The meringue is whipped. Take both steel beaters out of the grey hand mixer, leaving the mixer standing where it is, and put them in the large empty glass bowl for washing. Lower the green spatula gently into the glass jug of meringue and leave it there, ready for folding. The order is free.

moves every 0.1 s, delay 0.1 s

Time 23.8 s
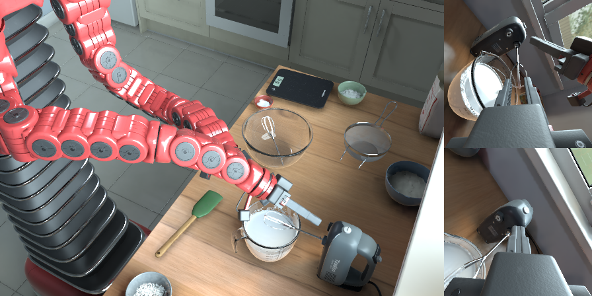C546 R555721405581553476515440421000e450671425 L526731426557521420481409463021e457732517

hold
hold
L499500501
hold
hold
L499499500
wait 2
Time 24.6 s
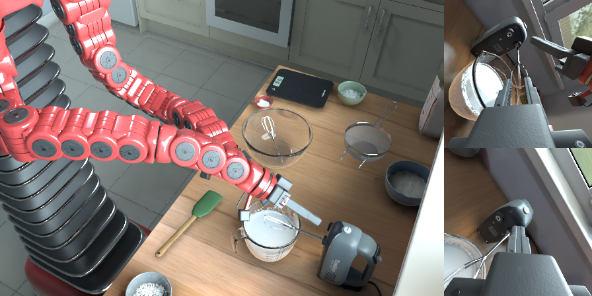C546 R555721405581553476515440421000e450671425 L526731426557521420481409462021e457732518

R503502500 L502499496
R507506499 L505500491
R511510498499500500500 L509502485
R512512497 L511502481
R511512497 L512502482
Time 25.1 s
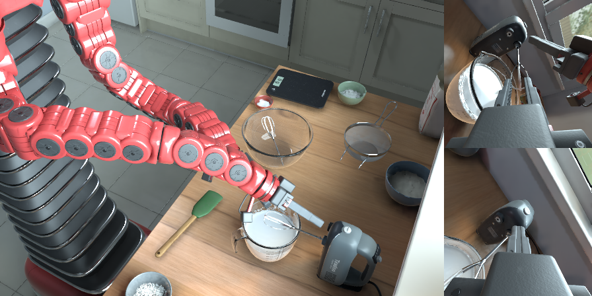C546 R557723404581553476515440421000e453673425 L528732424557521420481409462021e458732515

R509510497 L510501485500500500479
R507508497 L505500491
R505506498
R503503499
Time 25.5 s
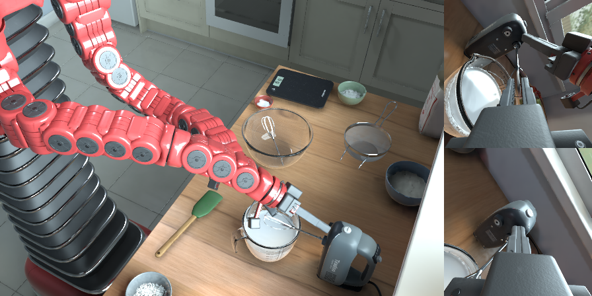C546 R561727403581553475516440422000e458674427 L532733418556521420481409463004e460730509

L500499500
hold
hold
hold
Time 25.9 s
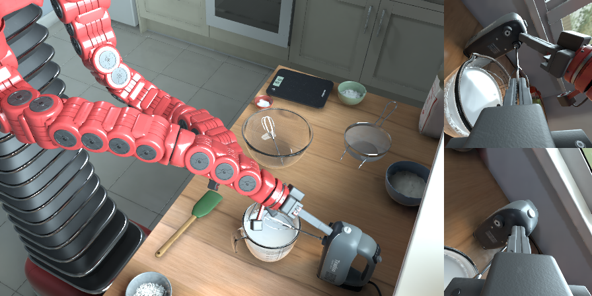C546 R562728403581553475516440422000e460674428 L531733418556521420481409463003e460730509

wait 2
R500499500 L499499501
R501500500 L497499502
L495499503
L492499504
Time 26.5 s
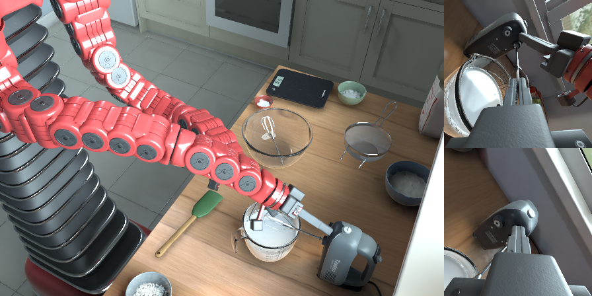C546 R562728403581553475516440422000e460675428 L532733418556521420481409462003e461730509

L490499505
L488499506e496501510
R500499498 L485499508
R498498499 L483499509
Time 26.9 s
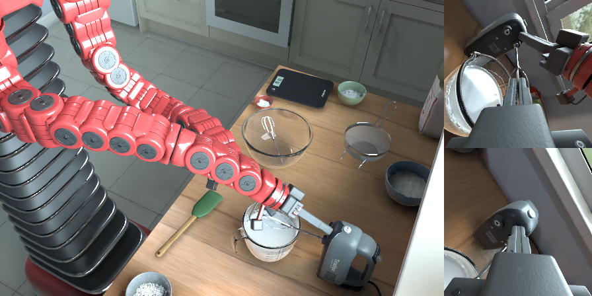C546 R562728403581553476516440422000e460674428 L530733419557521421481409462003e460731509

R497497499 L483499509
R496497500 L485499507
R496496501e498499498 L489498504
Re499499499 L492499503
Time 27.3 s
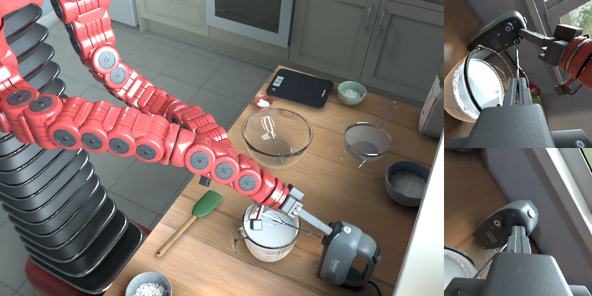C546 R562728403581553475516440422000e460674428 L525733421557521420481409462003e457732514

L495498502
hold
hold
hold
hold
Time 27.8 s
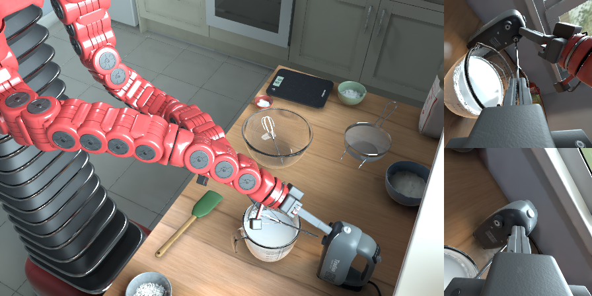C546 R562728403581553475515440422000e459674427 L524733422556521420481409463003e456733514

hold
hold
R497498502
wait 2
L498499500
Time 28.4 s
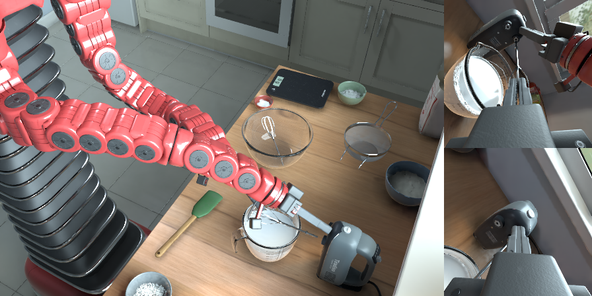C546 R561727403581553475515440422000e459674427 L524733422556521420481409462003e456733515

hold
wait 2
R495494501 L495496504501500500500
R492489502 L492492510502501500500
R489483503 L496485523505503500500
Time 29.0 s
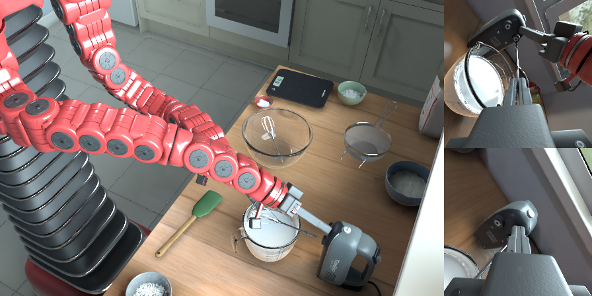C546 R561727403581553475515440422000e458674427 L523732422556522420481410462003e456733515

R486479504e488489496 L504479535510505499500
R485477505e484492495 L511474547514508499500e519478525
R485477505500500500500e483493496 L515474556518509499500e535456544
R485477506 L515475563519511499500
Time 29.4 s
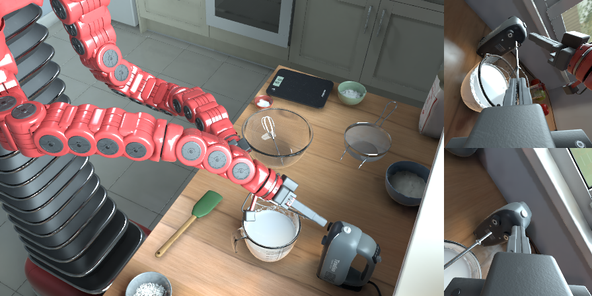C546 R557720404581553475515440422000e454671426 L525727434553531421479414453003e459728523

R485477505 L515475568521512498500
R487478504 L514477575522512498500
R489482504 L511482575522512499500
L508487575522511499500
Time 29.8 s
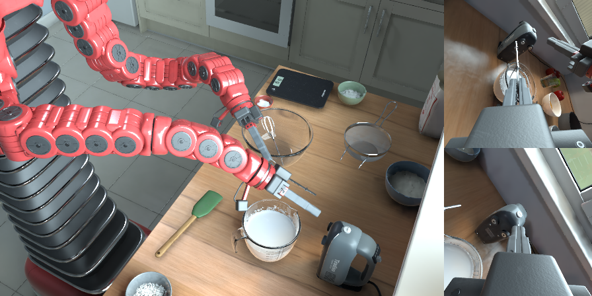C546 R553713406581553475515439422000e448667425 L530720456544547424470427438003e470714538

R496494501 L506491576522511499500
R498497500 L504495577521511499500
L502499578521511499500
R498498500e502499500 L499502577521511499500e506469537
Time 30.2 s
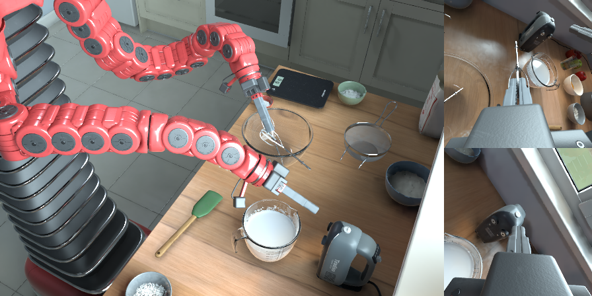C546 R552711406581553475515440422000e447665425 L532718480536564432462444427003e476703551

L497505575520511499500e500469536
Re502501500 L496505568518509499500e496471531
Re499519498 L496504558515508499500e496479524
L495504548512506499500e496486518
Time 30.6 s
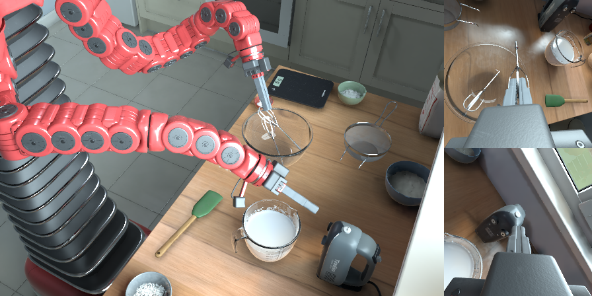C546 R552711406581553475515440422000e447665425 L532720504529577444452461421003e476694563

L495505539510505500500
L497503526507503500500
L498501514504502500500
hold
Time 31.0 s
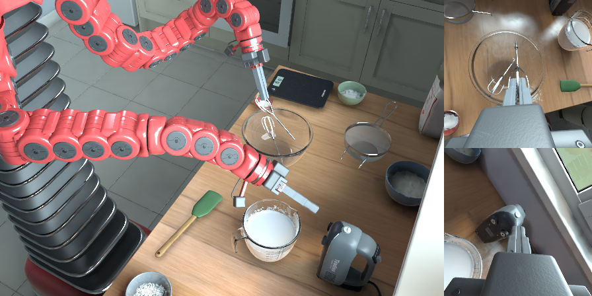C546 R552711406581553475515440422000e446669424 L531722516527583451448469420003e474691569

hold
L498499500
hold
hold
hold
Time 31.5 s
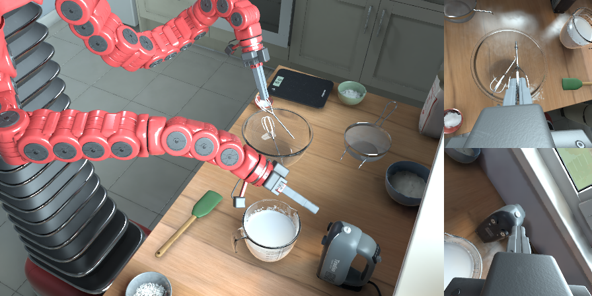C546 R552711406581553475515440422000e446669424 L531722516527583451448470420003e474690569

R499499499
L498498499
hold
hold
hold
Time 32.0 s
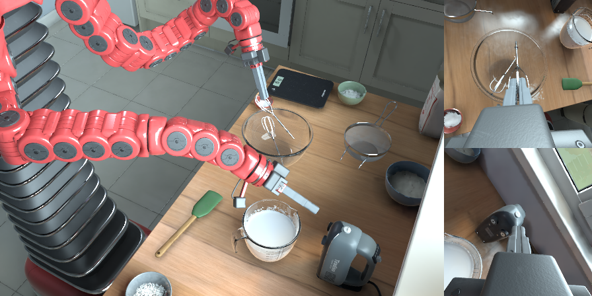C546 R552711406581553475515440422000e446669424 L530722516527583451448470420003e474690569

L498503500
L498509499
L496519498
L495528496
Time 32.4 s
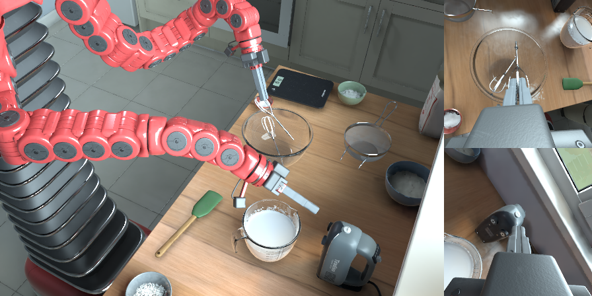C546 R552711406581553475515440422000e446669424 L530724516527583451448470420003e474691569

L494535495
L495536495
L495533496
L495528498
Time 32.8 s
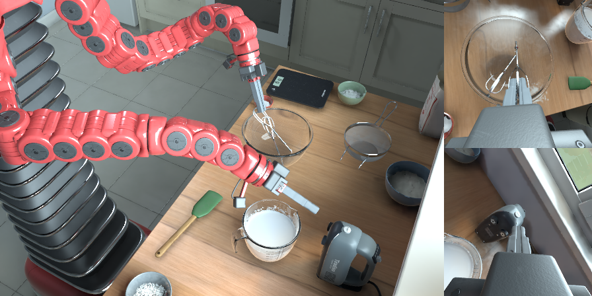C546 R552711406581553475515440422000e446669424 L529736515526583451448470420003e471698568

L497521499
L498518500
L498516500
L498513499500500500515
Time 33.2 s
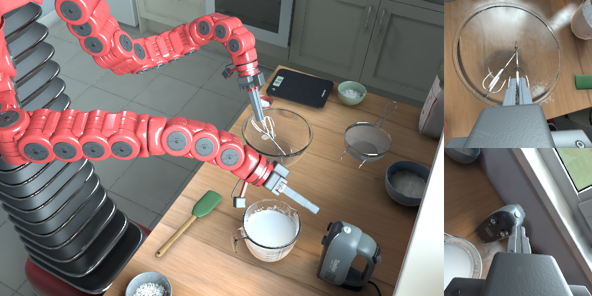C546 R552711406581553475515440422000e446669424 L528743514527583451448470420003e468704568

L498508500
L499503500
hold
hold
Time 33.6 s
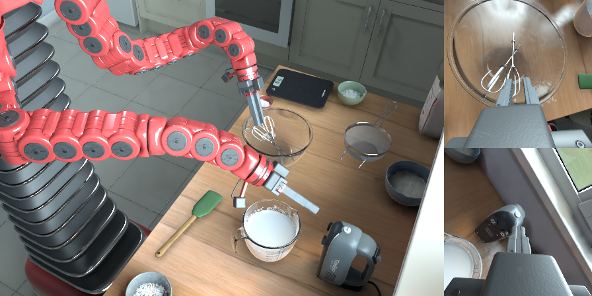C546 R552711406581553475515440422000e446669424 L528747514526583451448470420018e467706567

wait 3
L499498499
hold
hold
R498497500 L499496500
R498491500e502493500 L499491500e501490499
R498483500e502485500 L499482500e501482499
R498474500e502475500 L499473500e501474499
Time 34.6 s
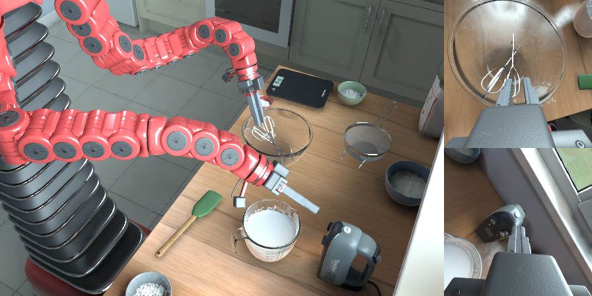C546 R552711406581553475515440422000e446668424 L528746514527583451448470420018e468705567

R498467500e502470499 L499466500e503470499
R498464500e502468499 L499464500e503468499
R499464500e502467499 L499464500e503468499
R499468500e503468499 L498468500e502469499
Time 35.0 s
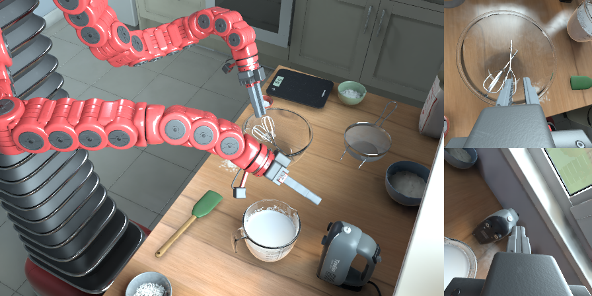C546 R552701406581553475515440422000e446659424 L529736514527583451448470420018e468696567

R498469500e502469500 L498469500e501470498
R498473500e501473499 L498473500e501474499
R498474499e502475499 L499475499e501476498
R498479500e502479500 L499479500e500478497
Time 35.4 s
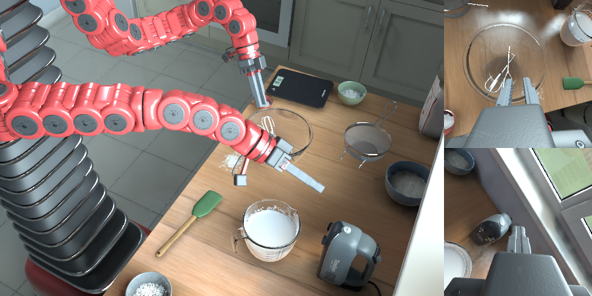C546 R552691406581553475515440422000e446649424 L528726514527583451448470420018e468686568

R499486500
hold
hold
hold
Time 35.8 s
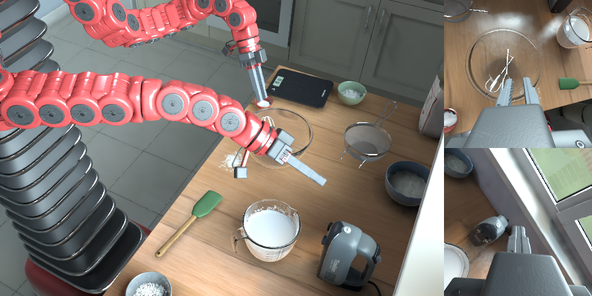C546 R552686406581553475515440422000e446644424 L528722514526583451448470420018e467680567

R491507502502498501540
R484514503503496503540
R482516503503496503540
R485513504503496503527
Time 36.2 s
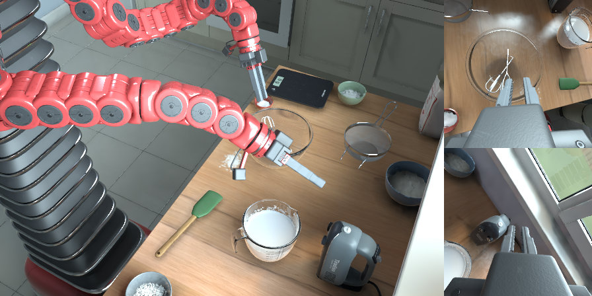C546 R550689406581554477517441421018e445644423 L529722514526583451448470420018e467680567

R490509507502496502500e494511496 Le502500498
R492508507502496502500e494527499 Le502500498
R490508504502497502500e493538503
R488509499502498502500e493538506
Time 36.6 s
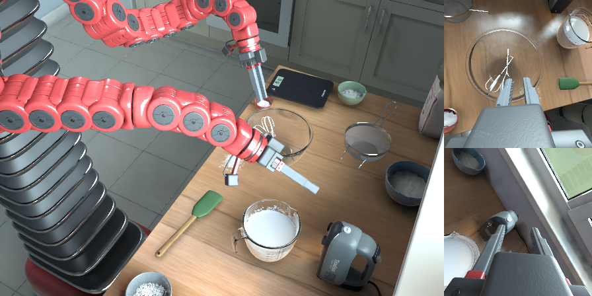C546 R547693408580557482522444421045e442647422 L528721514527583451448470420018e467680567

R487509498502498502500e495532507
R483514501503496503500e494533511
R477521504504495505500e492534516
R471528506505493506500e491535517
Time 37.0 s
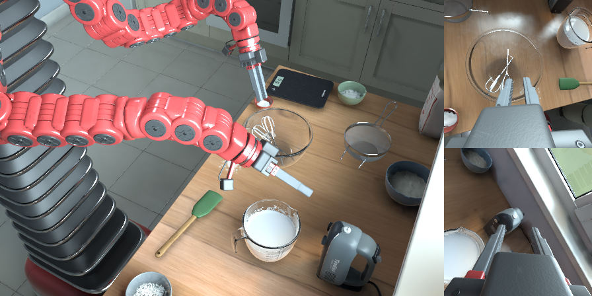C546 R543696408579560486526446420045e439658424 L528721514527583451448470420018e467680567

R466532508506492507500e491534520
R458538510507490508500e491535522
R450545513508488509500e490538523
R444549516509487510500e490539518
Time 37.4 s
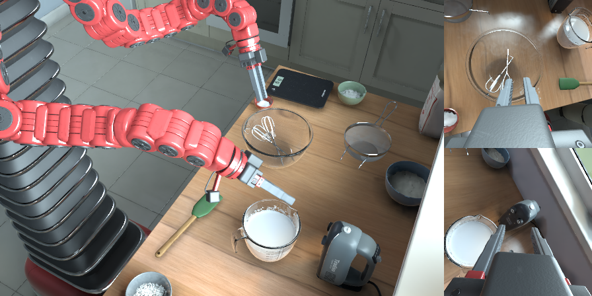C546 R533706410575566497537454419045e436670431 L528721514527583451448470420018e467680567

R442550516508487511500e488538510 Le502501498
R442547517508487511500
R441545517508487511500
R440544517509487510500
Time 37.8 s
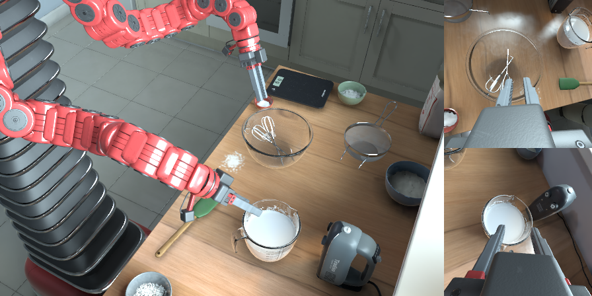C546 R515723415567573514553467422045e431683437 L529721514527583451448470420018e468681567

R440543516509487510500e480520495
R439543517509487510500e480519495
R439540516508488510500
R439540515508489510500
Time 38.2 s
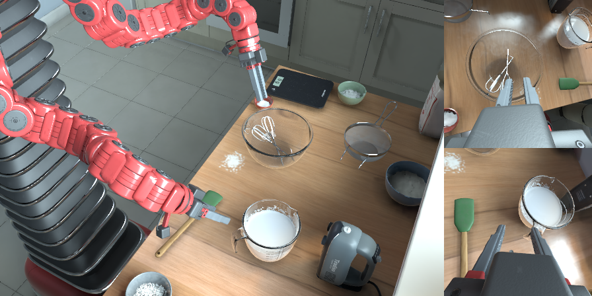C546 R495738421555578530566480428045e425690437 L528721514527583451448470420018e468680567

R444536514507489509500
R452529513506491507500e488512496
R460524509505493506500e494501499
R465520509505494506500e498494500
